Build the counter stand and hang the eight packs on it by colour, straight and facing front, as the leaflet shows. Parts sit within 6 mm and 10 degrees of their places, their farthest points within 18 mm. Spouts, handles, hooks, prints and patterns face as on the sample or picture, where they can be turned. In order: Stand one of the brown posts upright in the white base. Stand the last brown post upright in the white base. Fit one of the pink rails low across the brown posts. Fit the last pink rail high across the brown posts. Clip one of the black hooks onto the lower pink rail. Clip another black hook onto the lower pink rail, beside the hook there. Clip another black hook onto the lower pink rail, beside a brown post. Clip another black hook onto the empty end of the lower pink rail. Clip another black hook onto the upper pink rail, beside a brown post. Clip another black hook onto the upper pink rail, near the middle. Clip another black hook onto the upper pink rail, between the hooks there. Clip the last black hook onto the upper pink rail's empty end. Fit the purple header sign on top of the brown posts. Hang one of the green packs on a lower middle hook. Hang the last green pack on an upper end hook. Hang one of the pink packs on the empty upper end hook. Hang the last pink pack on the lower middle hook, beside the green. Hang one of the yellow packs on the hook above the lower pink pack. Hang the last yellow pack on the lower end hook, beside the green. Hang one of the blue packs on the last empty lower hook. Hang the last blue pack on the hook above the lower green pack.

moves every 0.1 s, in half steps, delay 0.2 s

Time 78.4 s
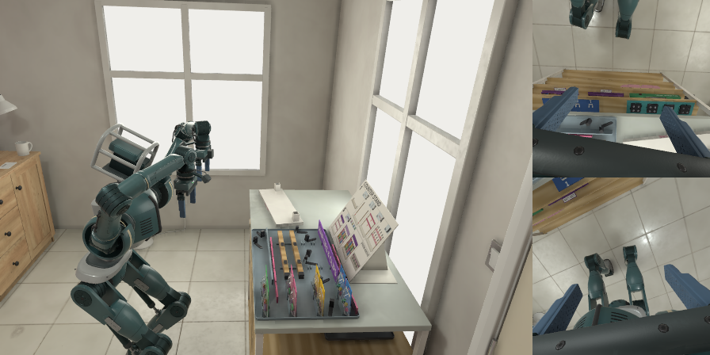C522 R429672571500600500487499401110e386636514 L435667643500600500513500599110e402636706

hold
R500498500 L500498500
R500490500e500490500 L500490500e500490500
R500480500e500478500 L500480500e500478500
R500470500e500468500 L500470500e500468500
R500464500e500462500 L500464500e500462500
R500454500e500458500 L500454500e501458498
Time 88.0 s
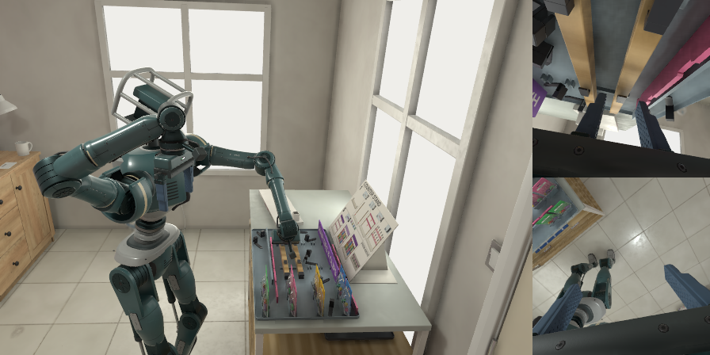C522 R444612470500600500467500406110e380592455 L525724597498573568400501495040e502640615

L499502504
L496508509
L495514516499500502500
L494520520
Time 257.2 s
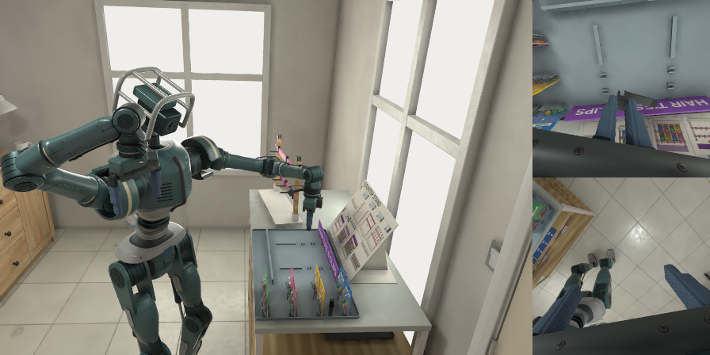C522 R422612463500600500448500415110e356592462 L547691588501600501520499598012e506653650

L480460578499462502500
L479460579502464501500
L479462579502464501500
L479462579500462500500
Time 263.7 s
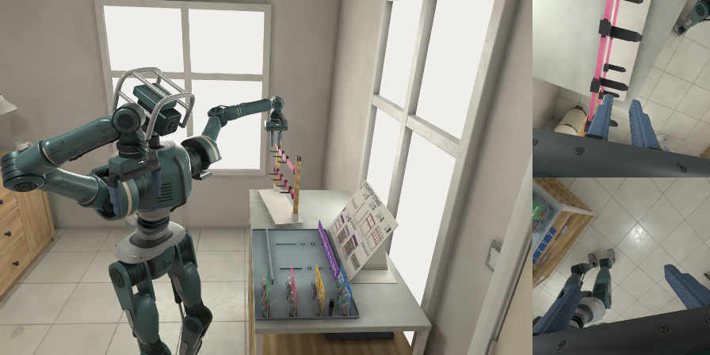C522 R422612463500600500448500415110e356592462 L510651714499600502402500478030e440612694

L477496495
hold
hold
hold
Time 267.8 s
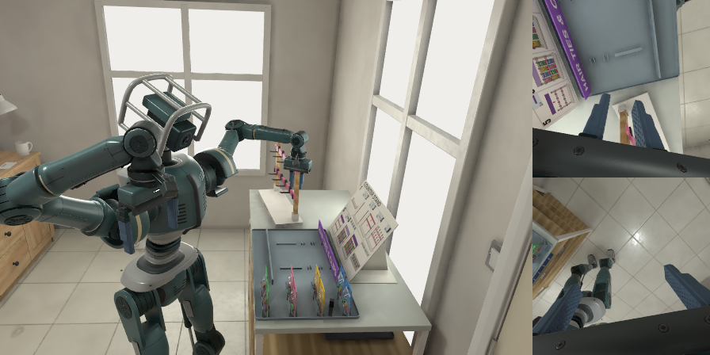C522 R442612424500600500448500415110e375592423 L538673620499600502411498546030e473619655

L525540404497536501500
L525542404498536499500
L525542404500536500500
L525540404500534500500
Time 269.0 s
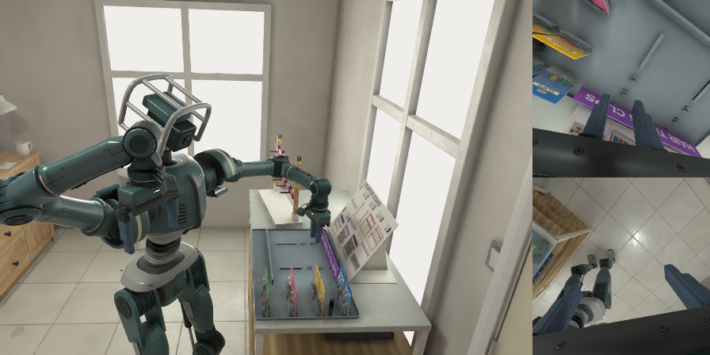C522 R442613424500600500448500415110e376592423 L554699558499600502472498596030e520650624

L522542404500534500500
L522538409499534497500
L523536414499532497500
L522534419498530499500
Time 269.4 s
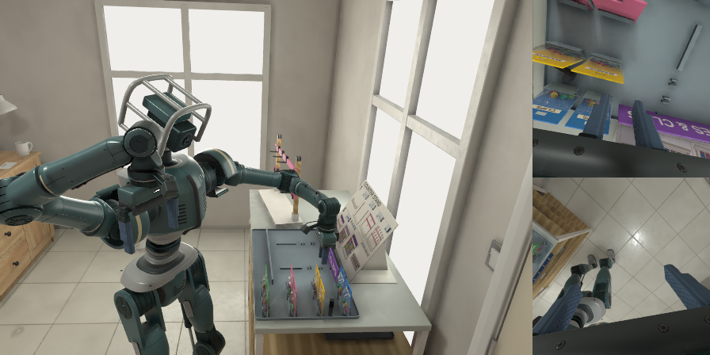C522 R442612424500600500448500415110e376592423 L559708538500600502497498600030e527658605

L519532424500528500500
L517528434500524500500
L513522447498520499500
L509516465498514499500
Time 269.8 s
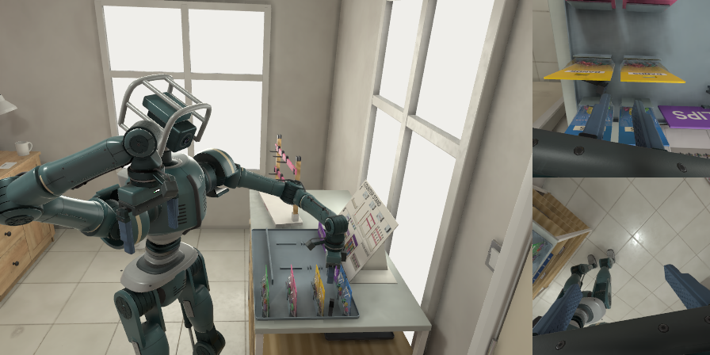C522 R442612424500600500448500415110e376592423 L563715522499600502518498598030e530661588

L505510477498508499500
hold
hold
L500500500500500500500
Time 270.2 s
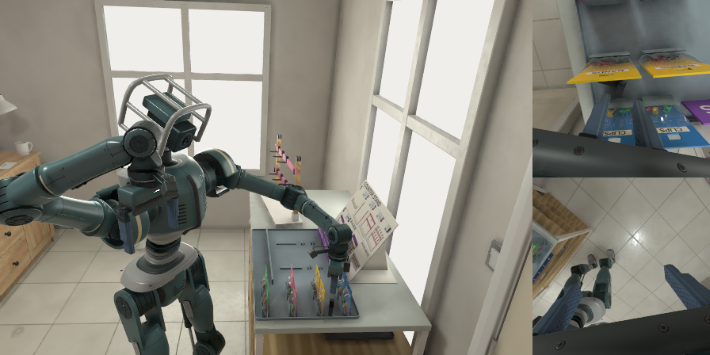C522 R442612424500600500448500415110e376592423 L564718516500600501525499597030e530662582

L500500500
hold
L500504500
L500510500
L500524500
L500534500
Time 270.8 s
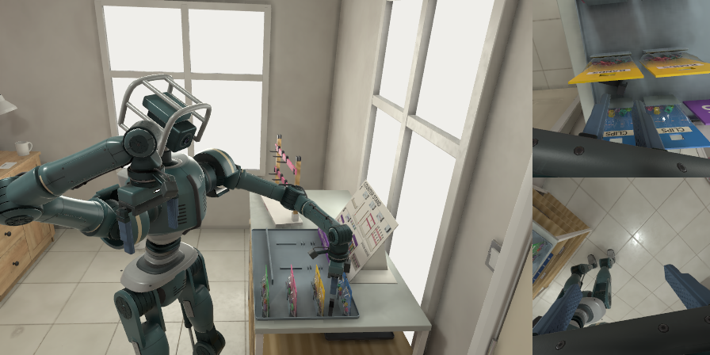C522 R442612424500600500448500415110e376592423 L564718516500600501525499597030e530662582

L500540500
L500538500
L500534500500502500500
L500526500
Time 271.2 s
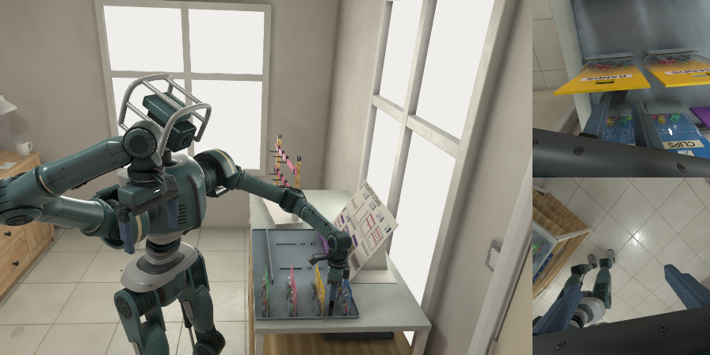C522 R442612424500600500448500415110e376592423 L564726516500600501525499597030e529665581

L500514500
L500508500
hold
L500502500
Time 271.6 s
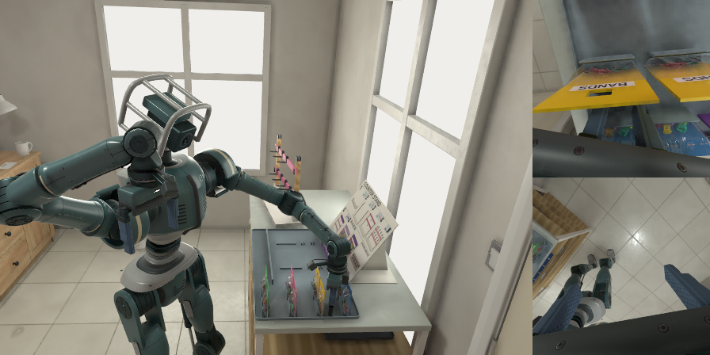C522 R442612424500600500448500415110e376592423 L564730516500600501526499597030e528666581

L500500500500500500470
hold
hold
hold
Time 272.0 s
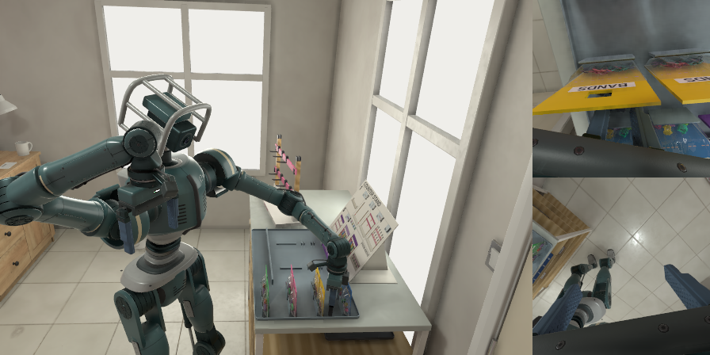C522 R442612424500600500448500415110e376592423 L564730516500600501526499596017e528667581

hold
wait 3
L500492500
L500482500
L500466500e507480504
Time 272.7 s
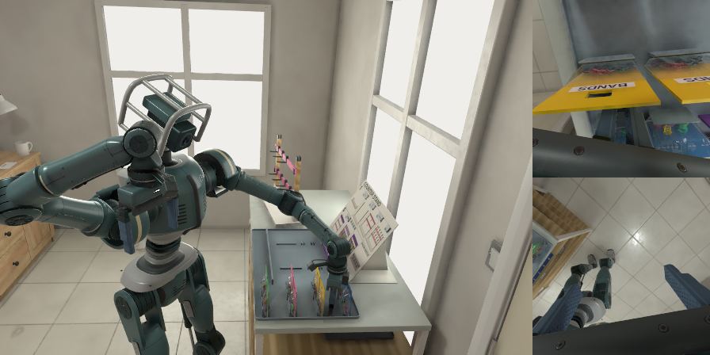C522 R442612424500600500448500415110e376592423 L564730516500600502526499596012e528666581

L500450500
L500436500
L500428500
L500424500
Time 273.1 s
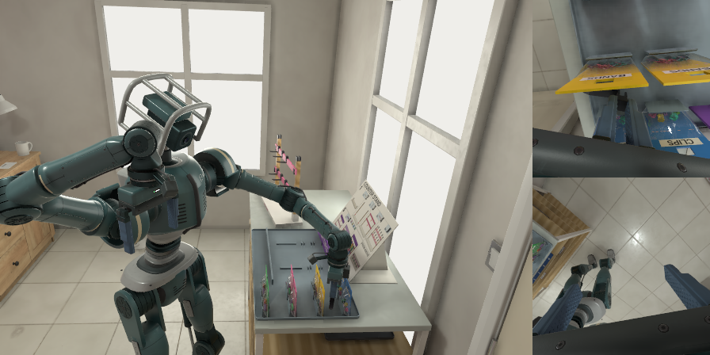C522 R442612424500600500448500415110e375592423 L564720516500600501526499597012e529662582

L500424500
L498428511500502500500
L495434523500504500500
L489446546500508500500
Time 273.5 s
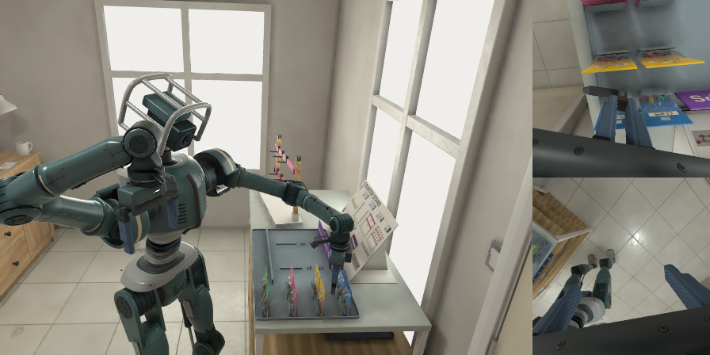C522 R442612424500600500448500415110e375592423 L564704517500600501527499596012e531656583

L482456567502514501500e498476568
L477464586502518501500
L474468595500518500500
L472472601500520500500
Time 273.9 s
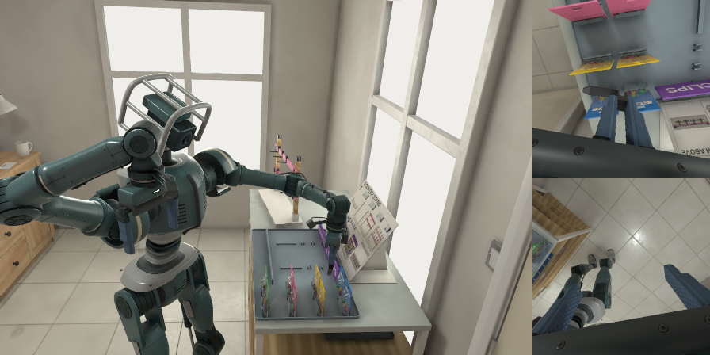C522 R442612424500600500448500415110e375592423 L561694530500600502535498594012e531651597

L474472602501520503500
L474472602501520503500
L474472602502520501500
L472472601500520500500
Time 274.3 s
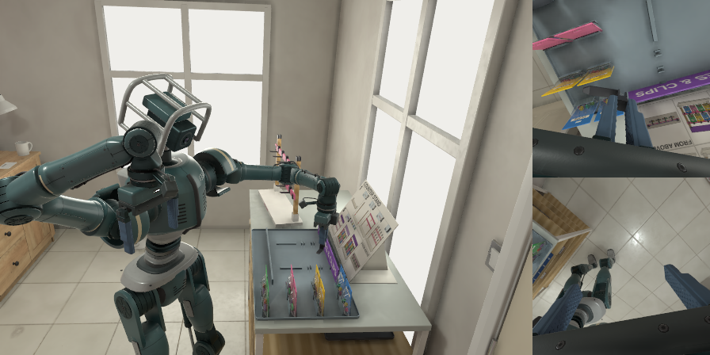C522 R442612424500600500448500415110e375592423 L555687552500600501548499588012e524648617

L473472599500520500500
L475472601502520501500
L475472601502520501500
L475472601502520501500
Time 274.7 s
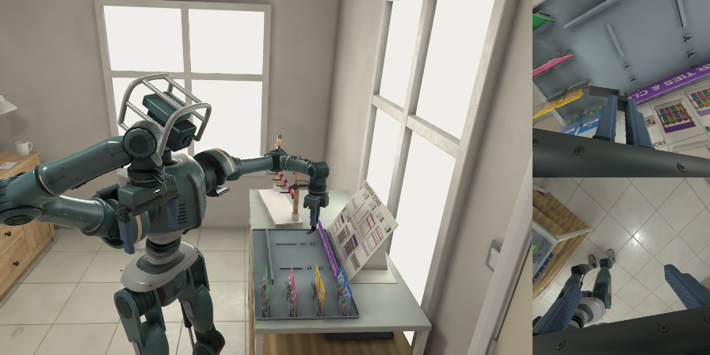C522 R442612424500600500448500415110e375592423 L549681573500600501561499579012e512640636

L475470601500520500500
L472470601500520500500
L472472601500520500500e411460544
L472472601502520501500e415470535
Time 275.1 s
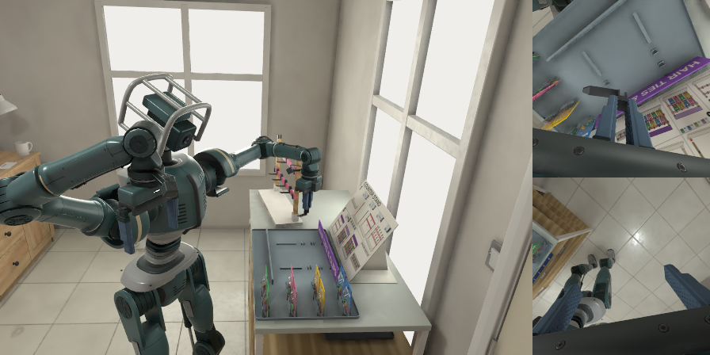C522 R442612424500600500448500415110e375592423 L543675595500600501572499570012e494630649

L475472601500520500500
L475472601500520500500
L475472601502520501500
L474470602502520501500
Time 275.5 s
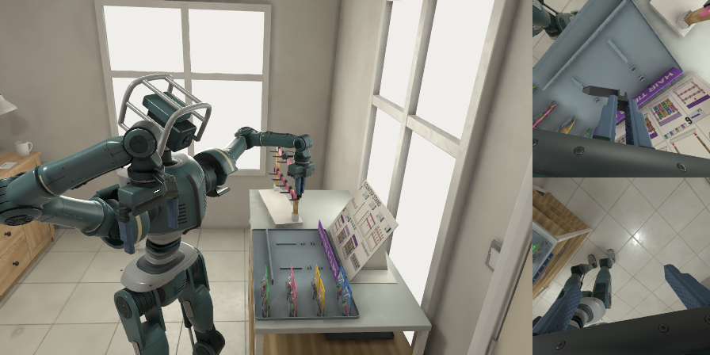C522 R442612424500600500448500415110e375592423 L538669616499600500581500558012e475624656

L474470602502520501500
L473472599500520500500
L473472599500522500500e446476498
L475472601503522499500
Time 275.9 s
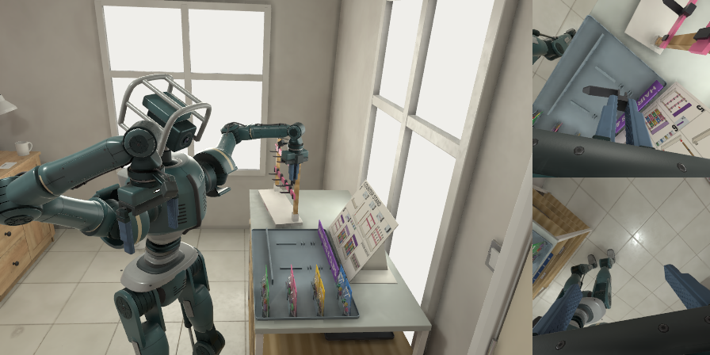C522 R442612424500600500448500415110e375592423 L532662638499600500589501546012e461621657

L475472601503520499500e466474494
L476472599500520500500e471474493
L478472596500520500500e483478493
L489478586502518501500
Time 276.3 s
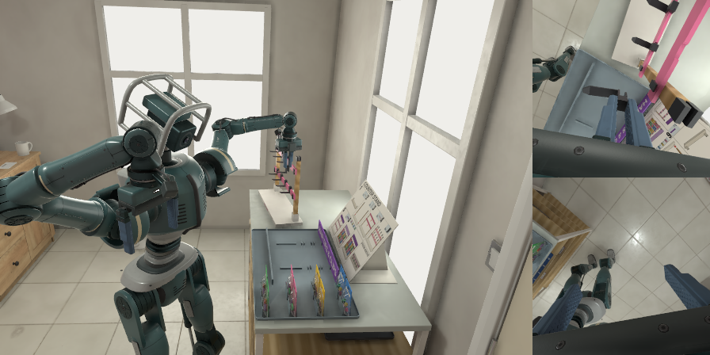C522 R442612424500600500448500415110e375592423 L526656659499600500595501532012e453616656

L506486571503514499500
L523496549e530490498
L533502529500504500500e537482495
L529502514e532486495
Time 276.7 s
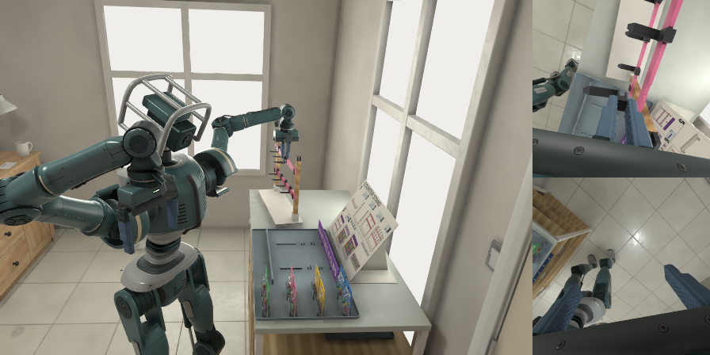C522 R442612424500600500448500415110e375592423 L527653674499600500597501523012e456614656

L522502507
hold
hold
hold
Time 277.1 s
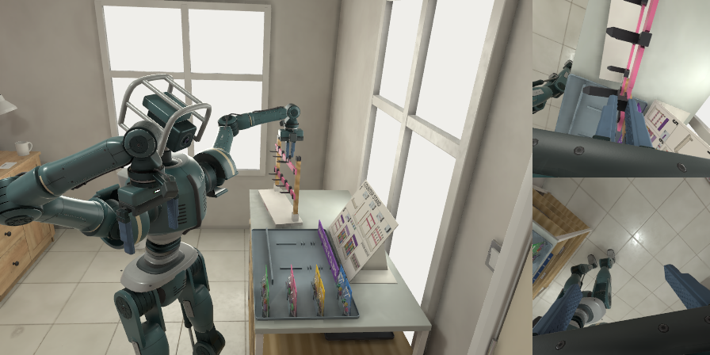C522 R442612424500600500448500415110e375592423 L531653677498600500598501522012e461612655

L503504499
L504508501
L506514502501500498500
L508516503
L509512501
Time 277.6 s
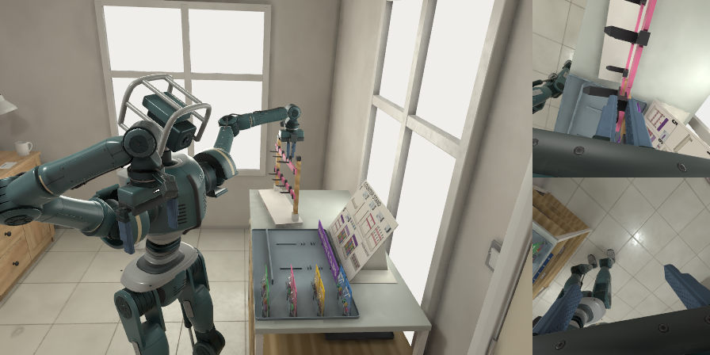C522 R442612424500600500448500415110e375592423 L532654677499600501598501522012e462613655

L509508501
L506506502
L506504502
L504506501
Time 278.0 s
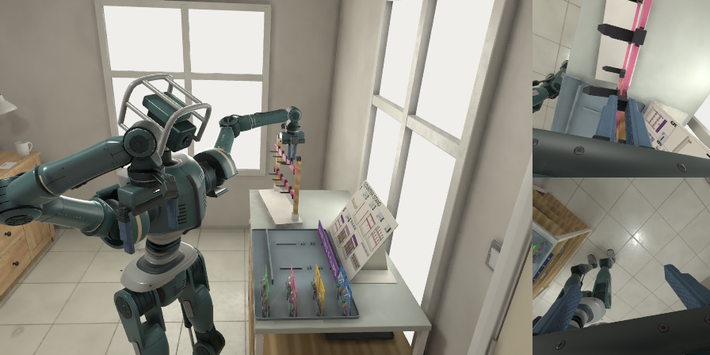C522 R442612424500600500448500415110e375592423 L533657677499600501598500522012e463614655

L503510499
L500514500
L500516500
L498514499
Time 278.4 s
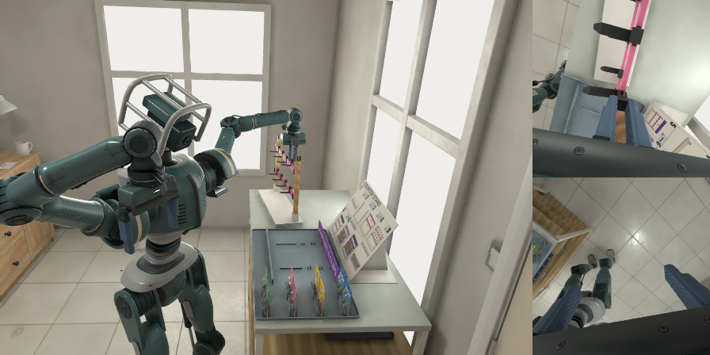C522 R442612424500600500448500415110e375592423 L534659677499600501598501522012e463614656

L498510499
hold
L500502500500502500500
hold
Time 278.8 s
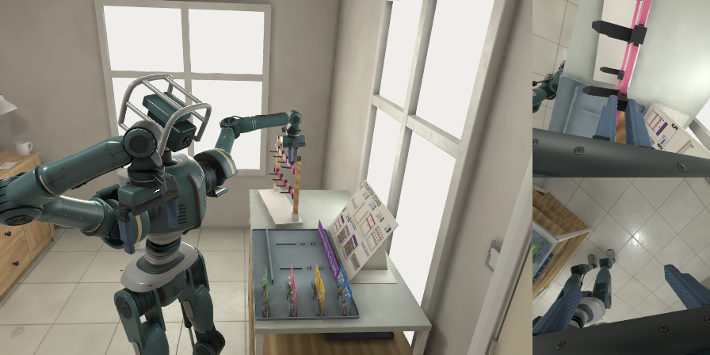C522 R442612424500600500448500415110e375592423 L534661677499600501598500522012e463615656

hold
L500502500500500500511
hold
hold
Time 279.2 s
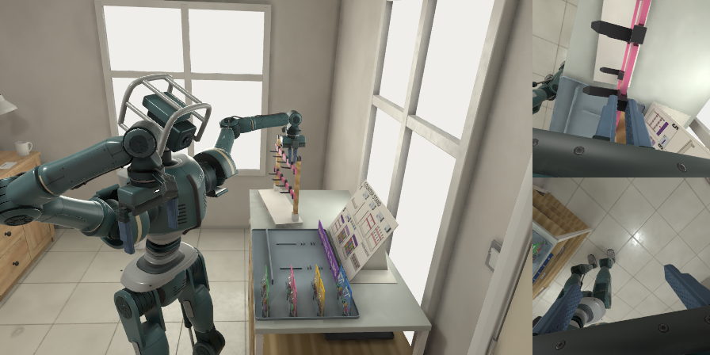C522 R442612424500600500448500415110e375592423 L534661677499600501598500521012e463615656

hold
L500498500
L500494500
L500488500
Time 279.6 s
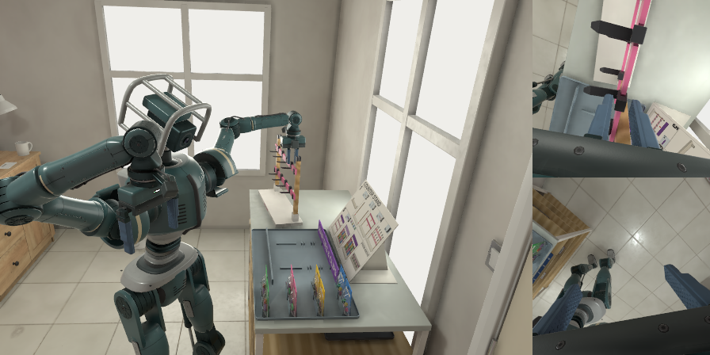C522 R442612424500600500448500415110e375592423 L534661677499600501598500521023e463615656

L491478499
L480470494
L468468484
L461474468500500500507
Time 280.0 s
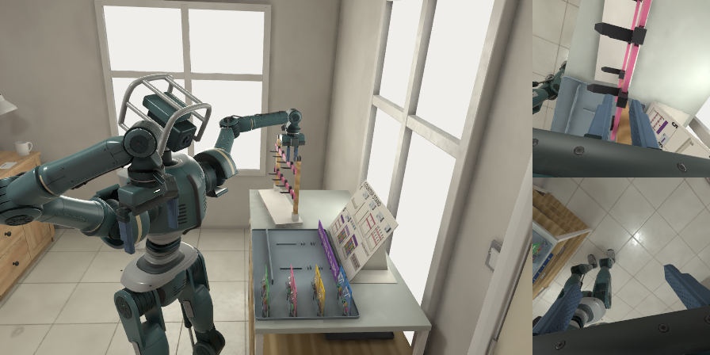C522 R442612424500600500448500415110e375592423 L532657677499600501598500521023e461614656

L470484447500502500500
L487496429
L509506413499504502496
L526514402499504502500
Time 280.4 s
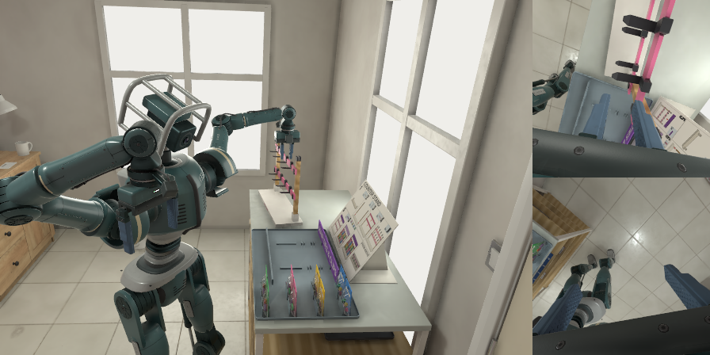C522 R442612424500600500448500415110e375592423 L526653666500600502598500520030e453612655

L535522399500504500500
L536528402500504500500
L538532403
L540536407497504501500
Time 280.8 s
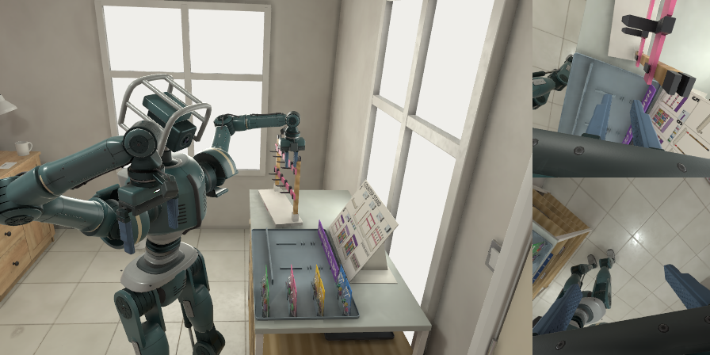C522 R442612424500600500448500415110e376592423 L533658645500600502599500517026e459612655

L543540409497506501500
L543544413
L545550417500504500500
L545556420500504500500
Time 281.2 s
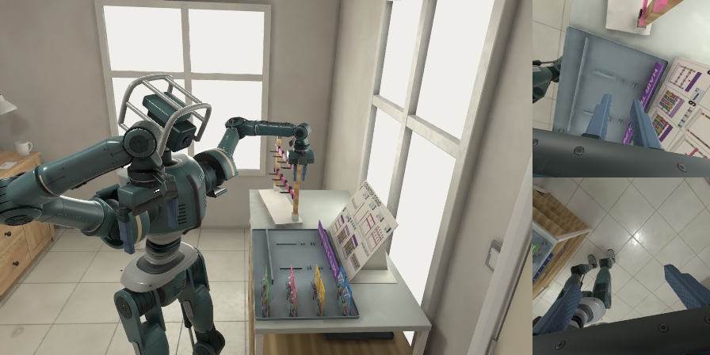C522 R442612424500600500448500415110e375592423 L542666626499600501599501514026e473616654

L547562425498504499500
L549566429498504499500
L551570438500504500500
L551574445500504500500
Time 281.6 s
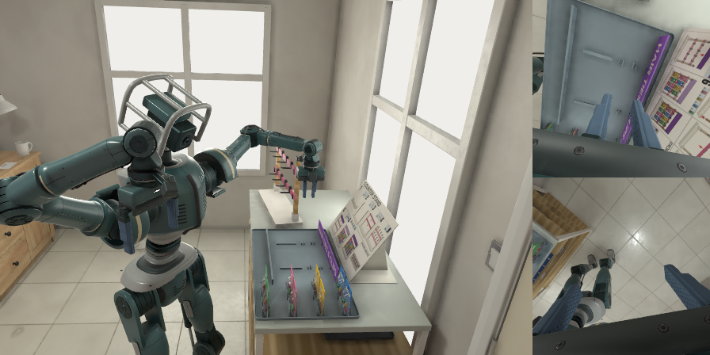C522 R442612424500600500448500415110e375592423 L552679610499600501599501511026e490625651

L550578454500504500500
L547580461500504500500
L543578471501504498500
L540574479499504497500
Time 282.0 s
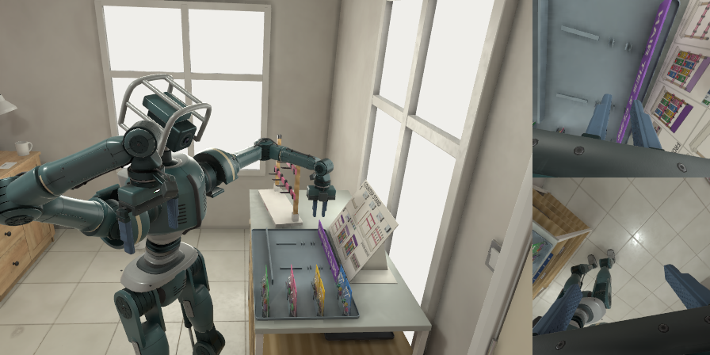C522 R442612424500600500448500415110e375592423 L562696599498600502600501508026e503638643

L535564487
L529554493500502500500
L519536496
L512522496
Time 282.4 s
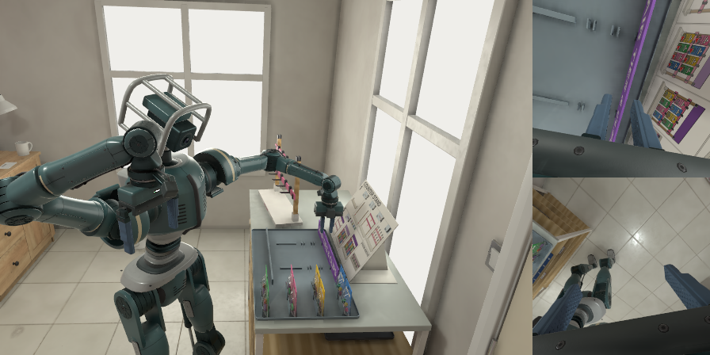C522 R442612424500600500448500415110e375592423 L569710596499600502600501506026e509646638

L506510499
hold
hold
L502504501
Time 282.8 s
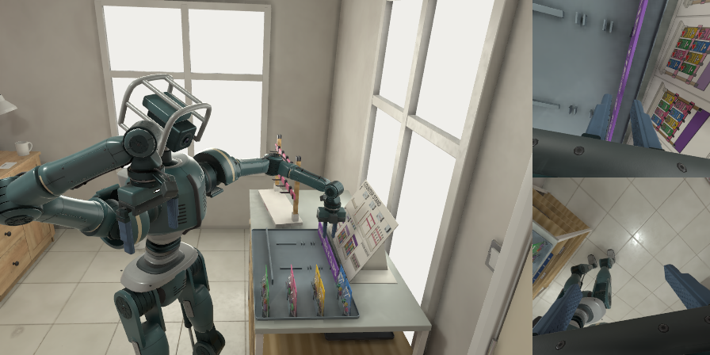C522 R442612424500600500448500415110e375592423 L571713596499600502600501506026e510648636

L501512503
L501528503498502499500
L501540503
L499550502
L500554500
